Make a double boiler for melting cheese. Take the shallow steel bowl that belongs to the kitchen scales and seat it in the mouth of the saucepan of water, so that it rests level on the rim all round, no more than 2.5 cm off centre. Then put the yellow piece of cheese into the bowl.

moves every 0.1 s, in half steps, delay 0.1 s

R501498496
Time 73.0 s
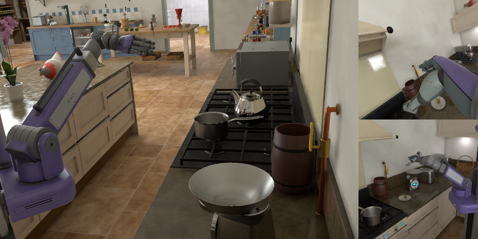C521 R463560624590541514527470409093t515490622i521603619m504605623r487605619l472601598e399565623

R505502489499502504500t500501500i500499500m500499500r500499500
R510508478495502511500t501500500i500499500r500499500
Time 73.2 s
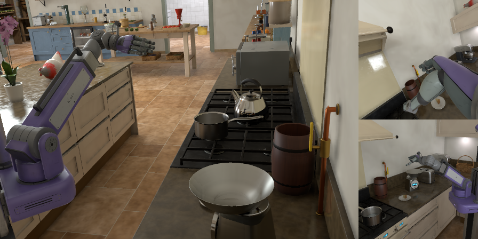C521 R463560624590541514527470409093t515490622i521603619m504605623r487605619l472601598e399565623

R518516463491504518500t500501500r500498500l500499501
R523520450488508524500t500508501i500497501m500498500r500497500l500497502
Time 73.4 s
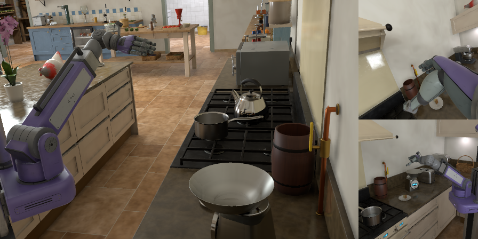C521 R464561622589545512528469409093t515491622i521602619m504604623r487604620l472601598e400564622

R530526437484510529500t500502500i500500501r500499500l500499501
R535532428483510533500t500502500m500499500r500498500l500498501
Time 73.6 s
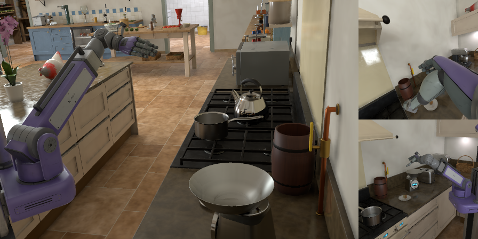C521 R467565615583555506528467410092t515495623i521601620m504603623r488602620l472599600e405563618

R537536417483510533500t500512501i500495501m500496500r500496500l500497501
R541540409483510533500t500500499i500501500m500498500r500499500l500499500
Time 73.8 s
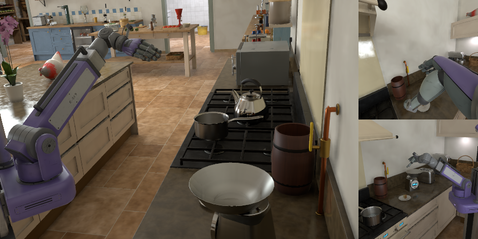C521 R470568610578562501529465411093t515495622i521602620m504603623r488602620l472599600e408563616

R542542407484510531500t500502499i500498500m500495500r500497500
R542542405485510527500t500500499m500495500r500496500l500501500
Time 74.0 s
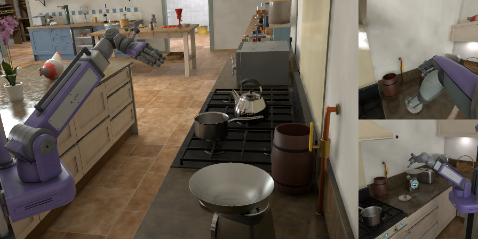C521 R474572601571570495530463412086t515499623i521600620m504601623r488600620l472598600e413563611

R540544405486508523500t500504500i500495501m500495500l500498502
R540544405485508519500t500504500i500493502m500495500r500496500l500495503
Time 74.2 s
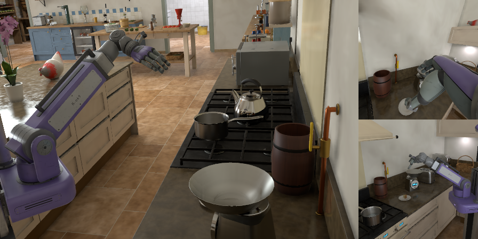C521 R478577591564576489531462413083t515499622i521599620m504597623r488597620l472598600e419564606

R541546403485508517500t500504500i500492502m500495500r500496500l501494503
R542544405484508515500t500504500i500494502m500495500r500496500l500497501
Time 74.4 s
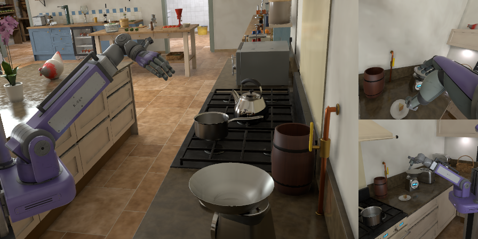C521 R482581582559579484531459414078t515502622i521594621m504594623r488595620l472595602e423567600

R543544404484508513500i500494501m500495500r500496500l500496501
R540544405484508513500t500503500m500495500r500496500l500496502
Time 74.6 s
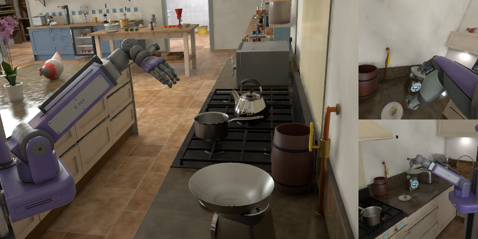C521 R486586573554581478531457416072t515504622i521591622m504591623r488592620l472593603e428571594

R539546403484508513500i500495500m500495500r500496500l500498501
R538546404485508511500t500503500i500497500m500496500r500496500l500498501
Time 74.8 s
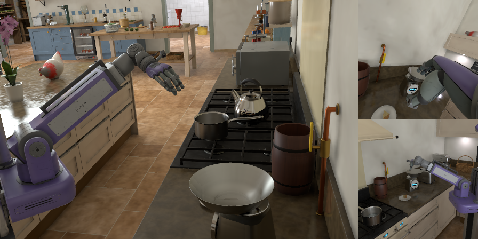C521 R491592561548583471531453417066t515506622i521587623m504587623r488589620l472590604e435576585

R538546404487506511500t500503500i500496500m500495500r500496500l500497501
R538546404487506511500t500503500i500497500r500496500l500496501
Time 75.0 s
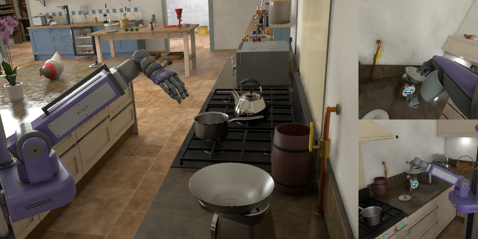C521 R494595554546583468531451418063t515507622i521585623m504585623r488587620l472589604e437578583

R537546404487506511500t500503500i500495500m500495500r500496500l500496501
R537548404485506511500t500503500m500496500r500496500
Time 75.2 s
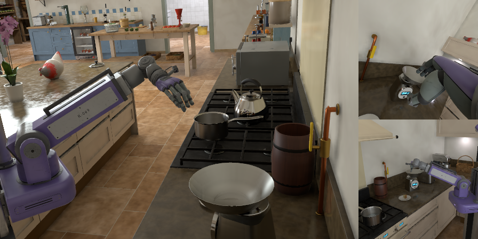C521 R497600544541583463532449420058t515509622i521583623m504583623r488585620l472586605e442582576

R535550404487504511500t500504500i500495500m500495500r500496500l500495501
R535550404487504511500i500496500m500496500r500495500l501494502
